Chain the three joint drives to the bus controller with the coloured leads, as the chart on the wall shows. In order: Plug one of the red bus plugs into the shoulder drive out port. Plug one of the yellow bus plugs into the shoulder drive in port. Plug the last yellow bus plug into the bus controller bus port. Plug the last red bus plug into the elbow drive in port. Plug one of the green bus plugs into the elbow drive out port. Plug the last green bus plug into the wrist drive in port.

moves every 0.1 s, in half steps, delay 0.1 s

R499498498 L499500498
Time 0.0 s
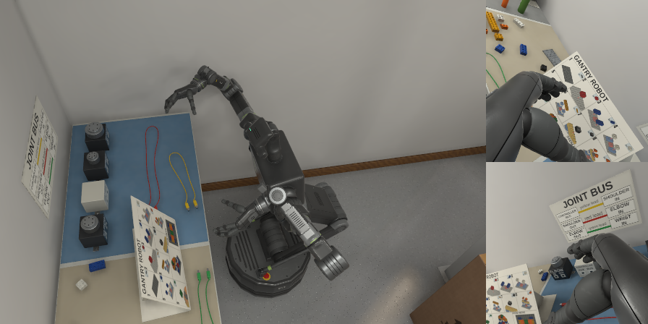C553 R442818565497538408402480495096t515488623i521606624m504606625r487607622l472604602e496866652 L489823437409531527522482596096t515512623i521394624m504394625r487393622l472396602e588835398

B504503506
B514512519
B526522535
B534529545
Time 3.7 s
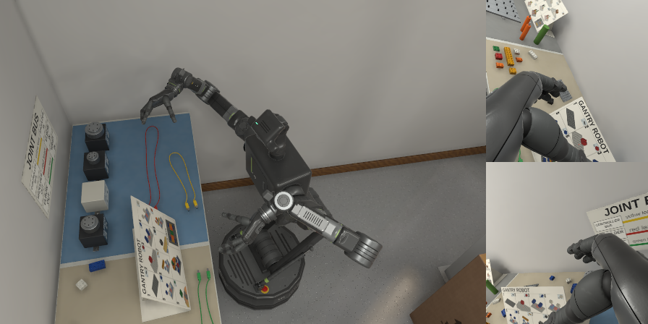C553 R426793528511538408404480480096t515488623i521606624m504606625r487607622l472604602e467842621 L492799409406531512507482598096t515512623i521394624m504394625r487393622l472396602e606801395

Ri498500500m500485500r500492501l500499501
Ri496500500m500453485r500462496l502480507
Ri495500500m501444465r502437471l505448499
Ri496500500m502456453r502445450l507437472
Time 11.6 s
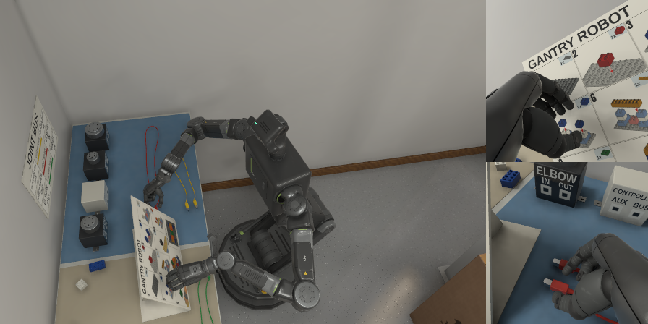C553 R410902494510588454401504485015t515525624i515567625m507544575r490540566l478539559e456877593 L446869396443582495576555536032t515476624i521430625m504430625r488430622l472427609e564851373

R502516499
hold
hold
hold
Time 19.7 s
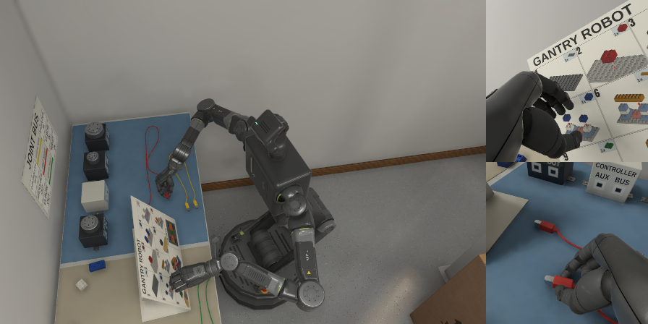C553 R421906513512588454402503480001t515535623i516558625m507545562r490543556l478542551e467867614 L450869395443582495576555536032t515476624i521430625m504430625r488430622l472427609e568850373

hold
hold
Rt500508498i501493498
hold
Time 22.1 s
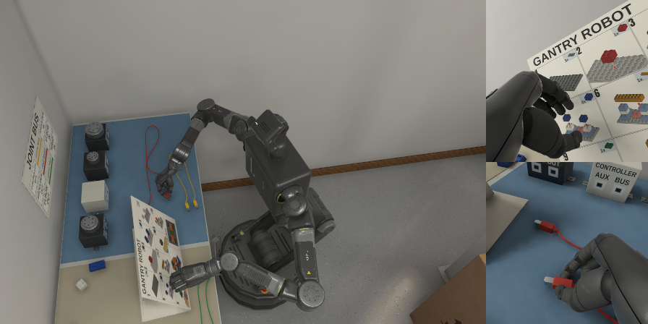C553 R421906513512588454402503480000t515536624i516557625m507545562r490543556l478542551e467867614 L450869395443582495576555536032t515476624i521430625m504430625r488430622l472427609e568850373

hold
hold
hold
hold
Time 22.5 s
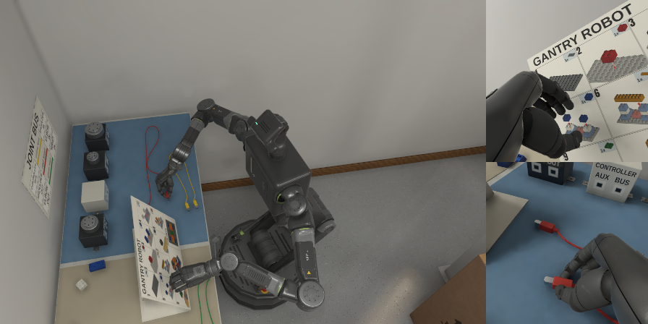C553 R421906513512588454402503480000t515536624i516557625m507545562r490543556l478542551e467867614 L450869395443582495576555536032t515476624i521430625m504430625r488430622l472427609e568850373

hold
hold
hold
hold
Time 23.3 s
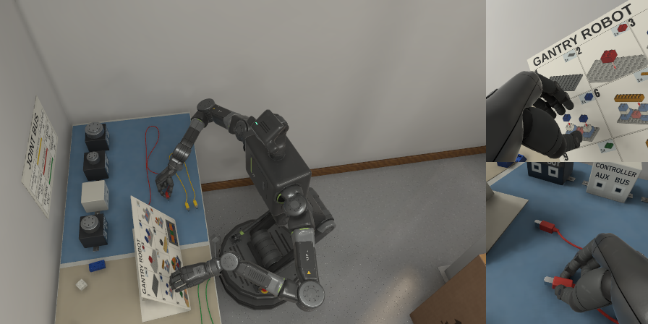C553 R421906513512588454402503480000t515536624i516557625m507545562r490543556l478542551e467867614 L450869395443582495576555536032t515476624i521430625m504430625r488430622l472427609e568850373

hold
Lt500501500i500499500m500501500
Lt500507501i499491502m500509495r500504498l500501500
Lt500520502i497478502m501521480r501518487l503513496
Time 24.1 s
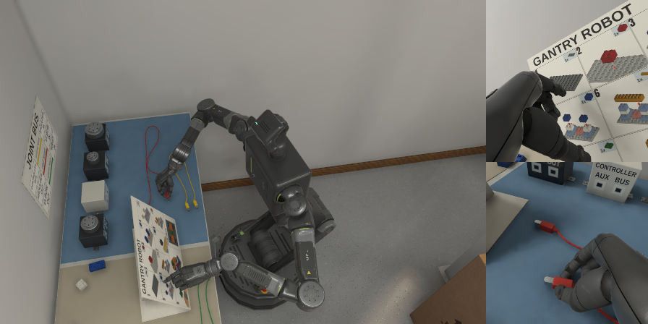C553 R421906513512588454402503480000t516536624i516557625m507545562r490543556l478542551e467867614 L450869395443582495575555536064t515507625i516398625m506457584r490461583l478459584e568850373

Lm500499494r500499490
Lr500499496
Lt500501500m500500499l501500498
Ll501500498
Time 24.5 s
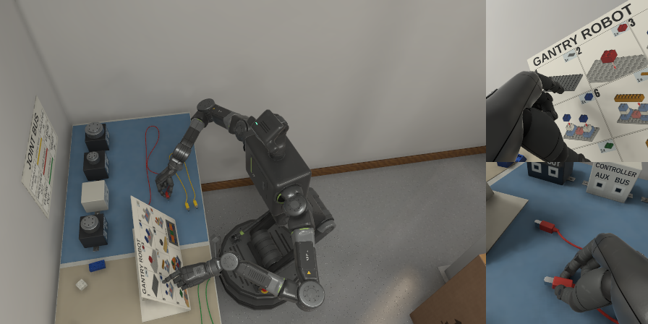C553 R421906513512588454402503480000t516536624i516557625m507545562r490543556l478542551e467867614 L450869395443582495576555536072t515512623i515395623m506456575r490460567l478462563e568850373

hold
hold
Ll500499499
hold
hold
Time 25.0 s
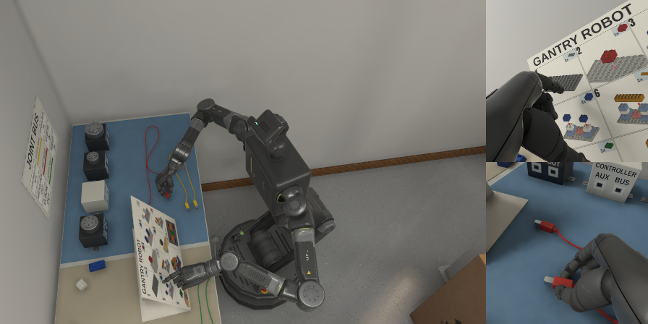C553 R421906513512588454402503480000t516536624i516557625m507545562r490543556l478542551e467867614 L450869395443582495576555536072t515513623i515395623m506456574r490460566l479462561e568850373

Rt499509497i501493498
hold
hold
hold
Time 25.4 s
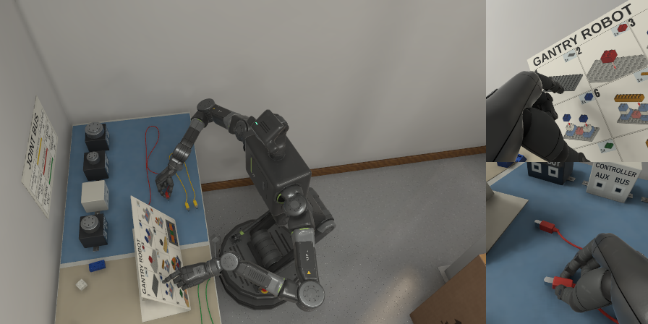C553 R421906513512588454402503480000t515536624i516557625m507545562r490543556l478542551e467867614 L450869395443582495576555536072t515513623i515395623m506456574r490460566l479461560e568850373

hold
hold
hold
Rt502507498
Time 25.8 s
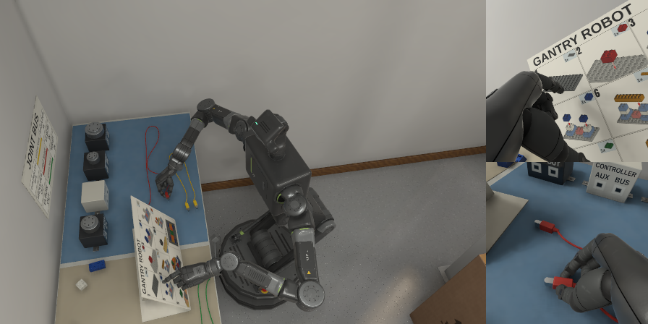C553 R421906513512588454402503480000t514537624i516558625m507545562r490543556l478542551e467867614 L450869395443582495576555536072t515513623i515395623m506456574r490460566l479461560e568850373

hold
hold
hold
hold
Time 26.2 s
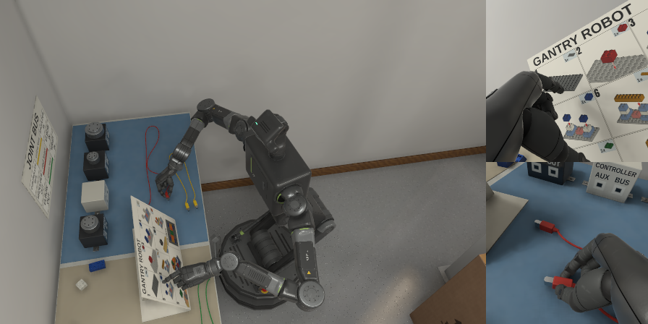C553 R421906513512588454402503480000t515536624i516558625m507545562r490543556l478542551e467867614 L450869395443582495576555536072t515513623i515395623m506456574r490460566l479461560e568850373

Rt500506498i501493498 L497500521503502497500t500493502i500506502
Rt500503499i501497499 L490502545508504494500t500487502i500514502
R500496500t500499500i500501500 L485504570509508489500t500483502i500518502
Rt500499500 L480504585511510488500t500487500
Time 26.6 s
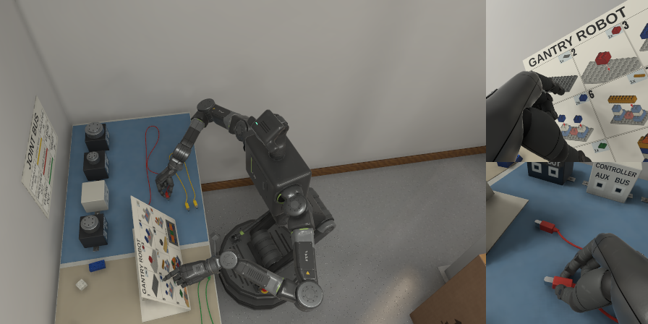C553 R421906513512588454402503480000t515536624i516558626m507545562r490543556l478542551e467867614 L449870399444583498577553536064t515507624i515400625m506456574r490460566l479461560e566850373

R500494500t500498500i499502500 L479504593513510487500t500490500i500511500
R500492500t500498500i499502500 L479506596514508486500t500490500i500511500
R501476502502502499500t500495500i499505500m500500501r500500501 L479506596514508486500t500487500i500511500
R500456503501504494500t500490500i499510500m500500502r500499502l500500503 L480506598514510486500i500511500
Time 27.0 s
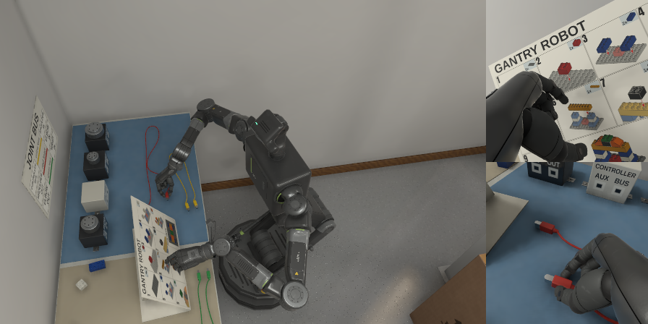C553 R421905513512588454402504480004t515534624i515560626m507545562r490543556l478542551e467867614 L445871417452587508583543535040t515492625i515418626m506456574r490460566l479461560e552853375

R498432507501510486500m500499507r500498506l500499503 L479506596514510486500t500491500i500511500
R498416510501518476500i500506500m500497507r500499504l501498506 L480506595514510486500t500491500i500506500e420502525
R495404512500522469500m499499507r500497504l500499503 L479506596514510486500t500499499i500504499l500500499
R495402512500524466500m499501504r500498504l500500503 L479506596513510487500t501486497i501516496m500500498r500500498l500500498
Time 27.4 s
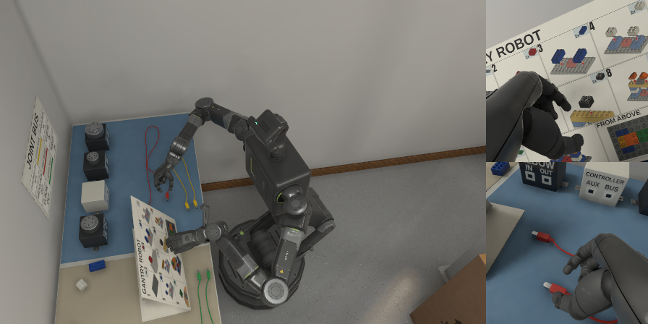C553 R421894514517587454402512487017t515525624i515570626m507544568r490541560l478540555e464863613 L441873436462590520589530533021t515479625i516430626m506456574r490460566l479461560e536855379

R496400514500524466500m499501504l500500502 L479506596514510486500t500497500i499501500m499500500r500500499l500500499
R496400514502524465500m500500502 L480506595514510486500t501492499i501506499m500500499
R496400514502524465500m500500502r500500502 L480506595514510486500t499503501i499493501m500500501r500500501l500500501
R497400513502524465500r500501501l500500501 L481506596513508487500t500502501
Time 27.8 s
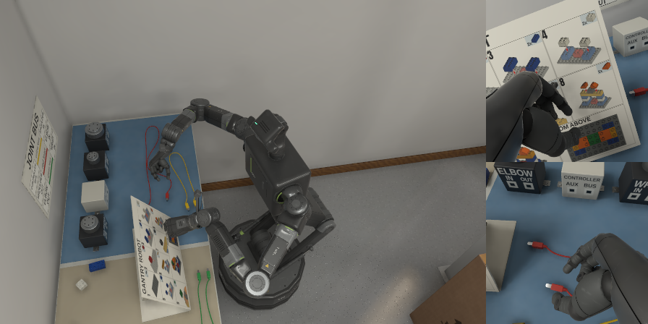C553 R420874517528582450406535504018t515524624i515571626m506543573r490539564l478540558e457859608 L437874456473591531594518529011t515472624i516436625m506456574r490460565l479461559e520856387

R497400513500524466500m500500501r500501501e462450467 L481506596515508487500i499495501
R497400513500524466500m500500501r500501501e469428479 L481506596515510487500
R497402515502524467500l501499501e476418484 L482506591514510486500
R499404514502522467500e482420484 L484506587511508488500
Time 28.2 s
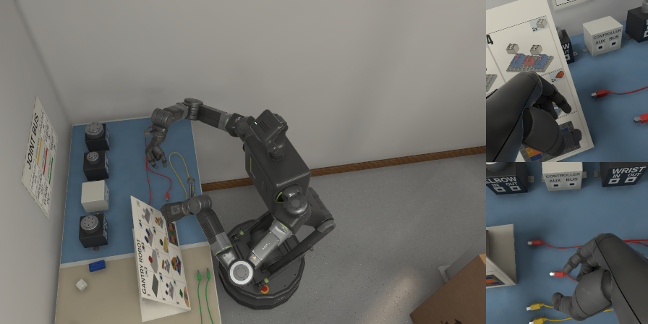C553 R419855520538574444419556518018t515524624i515571626m506543574r490540565l478540559e449850601 L433876476484590541597506524015t515474625i515433625m506456574r490460566l478461560e507857398

R499420511501520473500e488432489 L486504571511506491500
R501440507500514479500e494452492 L491502555508506494500
R503466503501508489500e497476497 L496500529505504496500
hold
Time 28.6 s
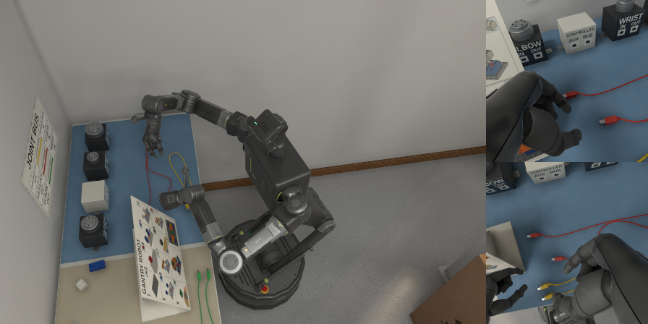C553 R419839522544566439434570529018t515524624i515571626m506543574r490540566l479539560e446836599 L430878491493588547598497520015t515474625i515432625m506456574r490460566l478461560e499858408

R502496499
hold
hold
hold
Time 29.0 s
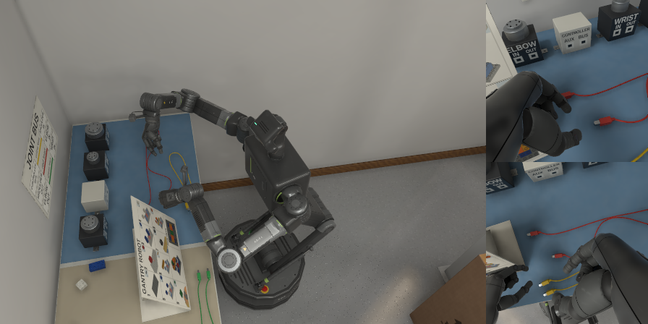C553 R419837522544566439436571530018t515524624i515571626m506543574r490540566l479539560e446835598 L430878493494587548598497519015t515474625i515432625m506456574r490460566l478461560e498858409

hold
R505498496 L503498497
hold
hold
L504498499
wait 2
Rt500499500i500501500m500500501
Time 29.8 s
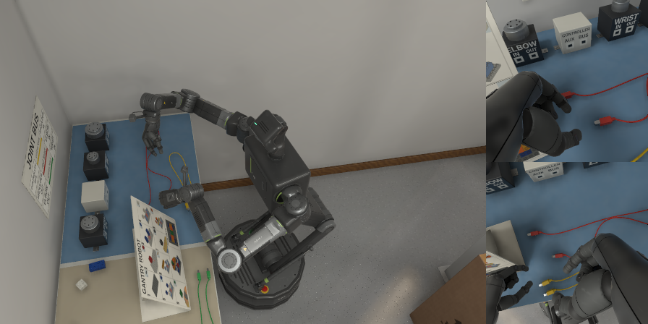C553 R419837522544566439436571530018t515524624i515571626m506543574r490540566l479539560e446835598 L430878492494587548598497519015t515474625i515432625m506456574r490460566l478461560e498859409

Rt500492502i501510502m499501510
Rt500479502i502522501m498514535
Rt500472500i505529499m498537547
Rt500472497i507524497m499558539
Ri507515497m502545518
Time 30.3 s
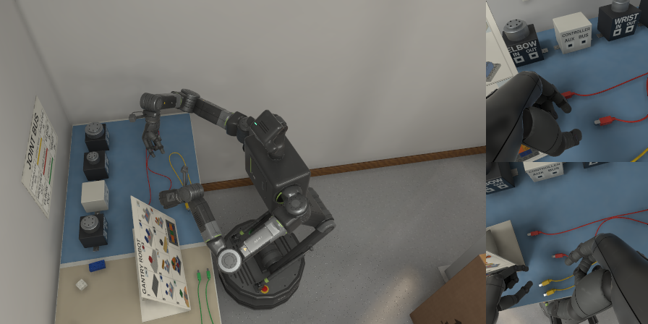C553 R419837522544566439436571530052t515506626i517591627m505554607r490540566l479539560e446835598 L430878492494587548598497519015t515474625i515432625m506456574r490460566l478461560e498859409

Rm502527503
Rm502513499
Ri500501500
Rm500504500
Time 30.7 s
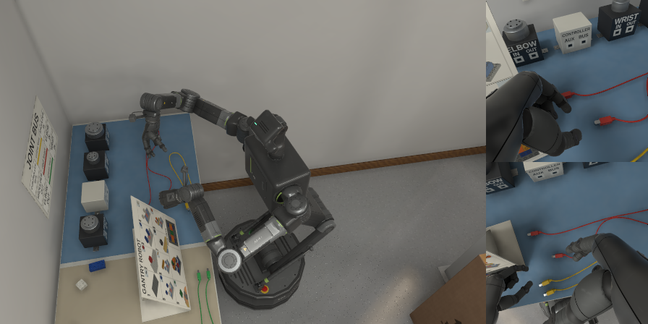C553 R419837522544566439436571530096t515488623i524606624m506602625r490540566l479539560e446835598 L430878492494587548598497519015t515474625i515432625m506456574r490460566l478461560e498859409

hold
hold
L495514512500502500500
L486532527500506500500
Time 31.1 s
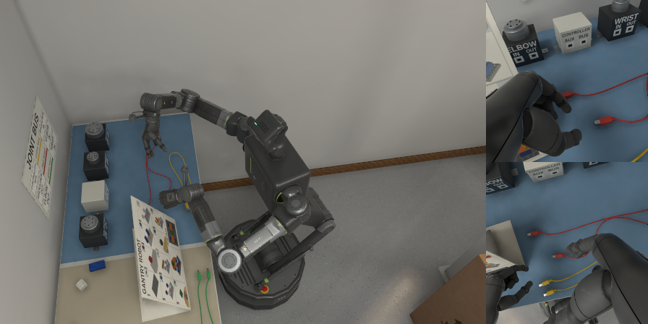C553 R419837522544566439436571530096t515488623i524606624m506606625r490540566l479539560e446835598 L430878492494587548598497519015t515474625i515432625m506456574r490460566l478461560e498859409

L479552544500510500500
R503498500 L474560550500510500500
L474566553501510502500
L477564548501510502500
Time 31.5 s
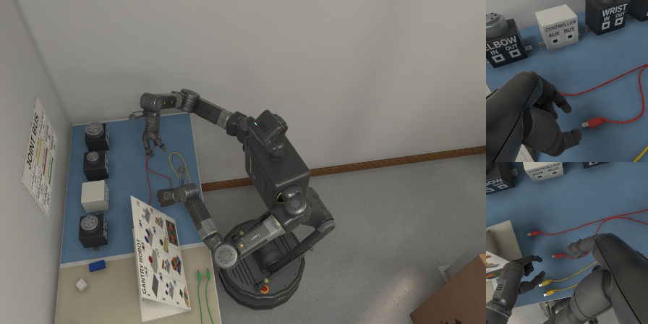C553 R419837522544566439436571530096t515488623i524606624m506606625r490540566l479539560e446835598 L426889501497588548599496512015t515474625i515432625m506456574r490460566l478461560e496862415

L484558537501508502500
L492548525
L497540513
L501532507
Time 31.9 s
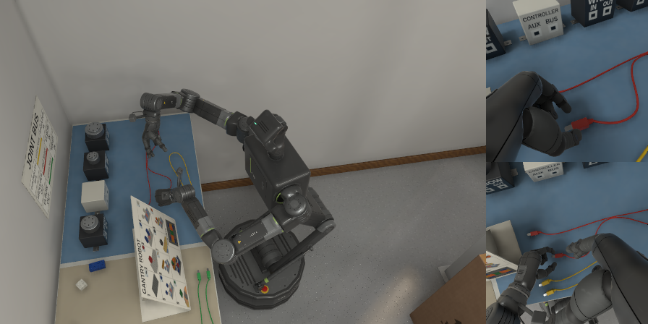C553 R419837522544566439436571530096t515488623i524606624m506606625r490540566l479539560e446835598 L422900508499587549600496508015t515474625i515432625m506456574r490460566l478461560e494868422

L502528506500500500500
L504524505
L503514503
hold
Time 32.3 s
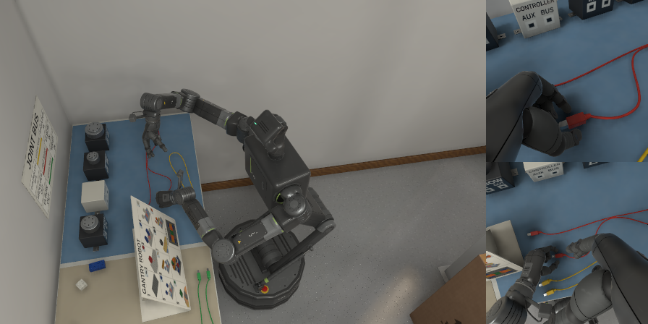C553 R419837522544566439436571530096t515488623i524606624m506606625r490540566l479539560e446835598 L422906510499587549600496508015t515474625i515432625m506456574r490460566l478461560e495871424

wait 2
Lt500493500i500504500
hold
Lt500493500i500505500
Lt500494500i500505500
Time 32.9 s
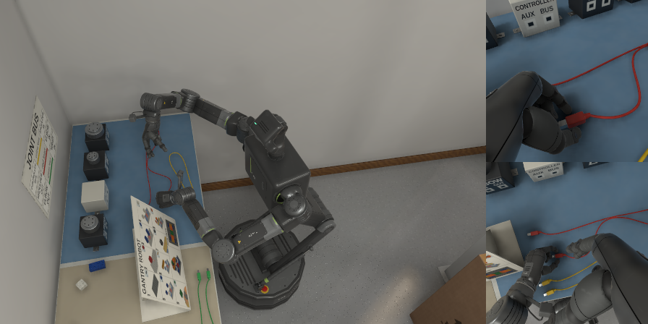C553 R419837522544566439436571530096t515488623i524606624m506606625r490540566l479539560e446835598 L422906510499587549600496508009t515469625i515435625m506456574r490460566l478461560e495871424

Lt500495500i501505500
Lt500494499i501505500
Lt500496498i500504499
Lt501489496i502511496m500500498r500500498l501500498
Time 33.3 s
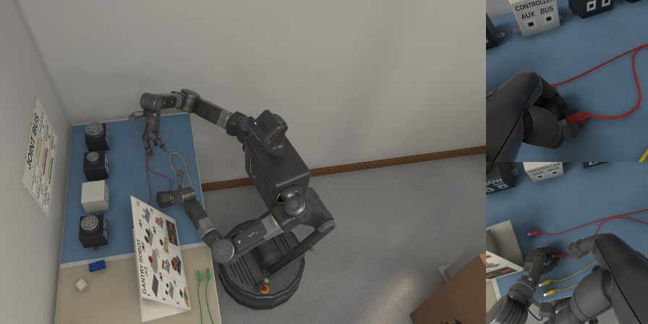C553 R419837522544566439436571530096t515488623i524606624m506606625r490540566l479539560e446835598 L422906510499587549600496508003t515465625i516439626m506456574r490460566l478461560e495871424

Lt502482493i503518493m500500497r500500497
Lt502480492i503519492l501499497
Lm500500497r500500497l501500497
Lm500500497r500500497
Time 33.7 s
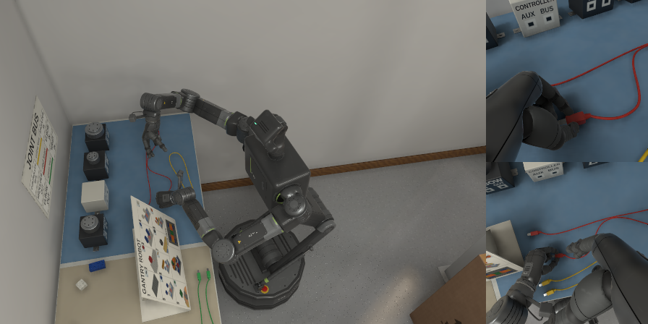C553 R419837522544566439436571530096t515488623i524606624m506606625r490540566l479539560e446835598 L422906510499587549600496508000t515464624i516440625m506456572r490460564l479461558e495871424

Lt502481493m500500497l500500498
Lm500500497r500500497l500500498
hold
R505500496 L503494497m500500497r500499497l500499498
